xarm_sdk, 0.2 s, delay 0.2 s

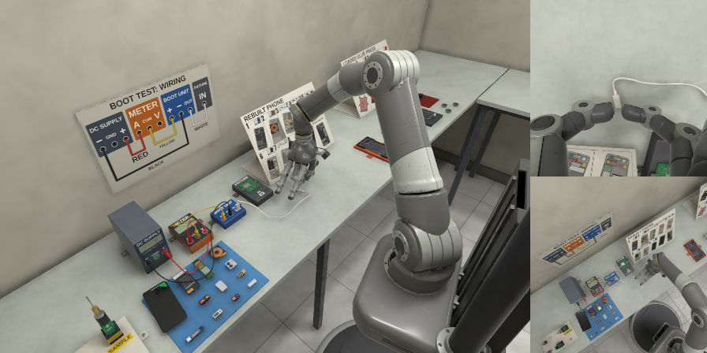R 505 -300 886, -7 8 -99, 16 98 7, 8, tips 0 -18 158, 30 125 157, 0 14 160, -30 124 157. Base. Camera 84 592 1721, 43 -64 -63, -85 -52 -6
arm.set_servo_cartesian([505.5, -300.1, 886.2, 176.0, -5.0, 171.0])
arm.set_gripper_position(47)
arm.move_thumb(0.0, -17.8, 158.4)
arm.move_index(30.3, 124.9, 156.9)
arm.move_middle(0.0, 13.9, 160.0)
arm.move_ring(-30.3, 124.5, 157.0)
base.move(0.0, 0.0, 0.0)

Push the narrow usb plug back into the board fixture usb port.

arm.set_servo_cartesian([508.8, -299.6, 875.7, 176.2, -0.6, 183.0])
arm.set_gripper_position(13)
arm.move_thumb(0.0, -14.8, 156.8)
arm.move_index(30.3, 123.9, 157.9)
arm.move_middle(0.0, 10.5, 158.0)
arm.move_ring(-30.3, 124.2, 157.7)
base.move(0.2, 0.0, 0.0)
